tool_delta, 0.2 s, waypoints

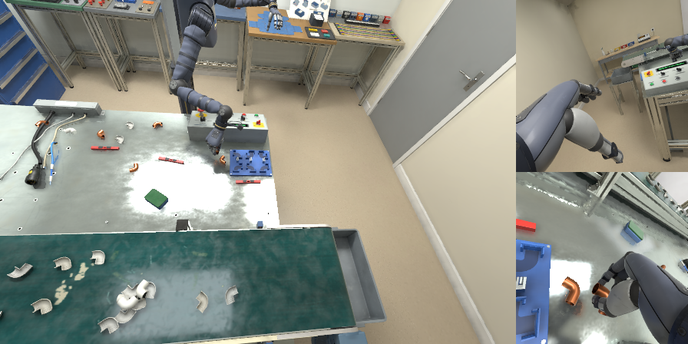R -107 942 747, -1 100 0, -48 0 -88, 8, tips 14 31 124, 15 64 125, 7 44 65, -10 42 57, -22 41 52. L 186 682 1682, -8 82 -57, -40 50 77, 96, tips 15 12 123, 21 -106 124, 4 -106 125, -13 -107 122, -28 -104 102. Base. Camera 1011, 11 83 55, 99 -13 0

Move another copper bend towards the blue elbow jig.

R501500500500500501492t500507498i501494498m500500501r500499501l500500501 L499501500500500499500i500500500m500500500 B500500499
